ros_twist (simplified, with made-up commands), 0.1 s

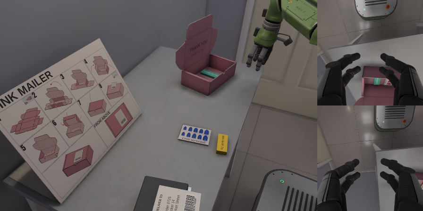R 408 -300 122, 0 0 -100, 0 100 0, 50, tips 19 -33 147, 18 33 147, -18 33 147, -18 -34 147. L 403 -89 106, 11 -1 -99, 11 99 0, 47, tips 19 31 146, 18 -31 147, -18 -31 147, -18 31 146. Base. Camera 248 940 612, 41 -68 -60, -86 -52 0

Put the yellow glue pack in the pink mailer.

right_twist: {linear: {x: 0.016, y: 0.003, z: -0.006}, angular: {x: -0.01, y: 0.04, z: 0.00}}
right_gripper: {position: 0.050}
right_thumb: {thumb_x: 0.000, thumb_y: 0.000, thumb_z: 0.000}
right_index: {index_x: 0.000, index_y: 0.000, index_z: 0.000}
right_middle: {middle_x: 0.000, middle_y: 0.000, middle_z: 0.000}
right_ring: {ring_x: 0.000, ring_y: 0.000, ring_z: 0.000}
left_twist: {linear: {x: 0.015, y: 0.003, z: -0.007}, angular: {x: 0.00, y: 0.02, z: 0.00}}
left_gripper: {position: 0.047}
left_thumb: {thumb_x: 0.000, thumb_y: 0.000, thumb_z: 0.000}
left_index: {index_x: 0.000, index_y: 0.000, index_z: 0.000}
left_middle: {middle_x: 0.000, middle_y: 0.000, middle_z: 0.000}
left_ring: {ring_x: 0.000, ring_y: 0.000, ring_z: 0.000}
cmd_vel: {linear: {x: 0.006, y: 0.003}, angular: {z: 0.00}}
